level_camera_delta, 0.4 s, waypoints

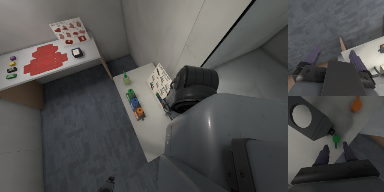R 352 1005 -1, 6 98 19, 94 0 -33, 46. L -193 757 -264, 0 100 0, 18 0 98, 94. Base. Head -80 66. Camera 1072, 0 91 41, 100 0 0

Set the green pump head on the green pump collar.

R503517497500498499500 L500500500 E501500
